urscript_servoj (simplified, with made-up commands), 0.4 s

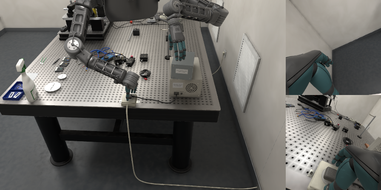R joints 49 26 -85 80 90 -89 -103, 345 -102 58, -8 -16 -98, -93 37 2, 63, tips 15 8 125, 21 87 126, 4 86 126, -13 86 122. L joints 56 47 -57 131 41 -97 67, 466 137 369, 0 0 -100, -100 0 0, 96, tips 15 12 123, 21 -106 124, 4 -106 125, -13 -107 122. Torso joints 481. Base. Camera 1498 -230 941, -78 15 -61, 21 98 -4
right: servoj([0.8482, 0.4530, -1.4815, 1.3985, 1.5765, -1.5523, -1.7935])
right: rq_move(87)
right: set_thumb([0.015, 0.008, 0.125])
right: set_index([0.021, 0.087, 0.126])
right: set_middle([0.004, 0.086, 0.126])
right: set_ring([-0.013, 0.086, 0.122])
left: servoj([0.9758, 0.8183, -0.9947, 2.2889, 0.7122, -1.6945, 1.1656])
left: rq_move(0)
left: set_thumb([0.015, 0.012, 0.123])
left: set_index([0.021, -0.106, 0.124])
left: set_middle([0.004, -0.106, 0.125])
left: set_ring([-0.013, -0.107, 0.122])
set_torso([0.481])
set_base([0.000, 0.000, 0.0000])

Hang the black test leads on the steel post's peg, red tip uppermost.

right: servoj([0.8414, 0.5622, -1.4205, 1.6551, 1.5960, -1.5119, -1.5434])
right: rq_move(0)
right: set_thumb([0.015, -0.010, 0.123])
right: set_index([0.021, 0.104, 0.125])
right: set_middle([0.004, 0.105, 0.125])
right: set_ring([-0.013, 0.104, 0.121])
left: servoj([0.9751, 0.8185, -0.9950, 2.2899, 0.7118, -1.6948, 1.1664])
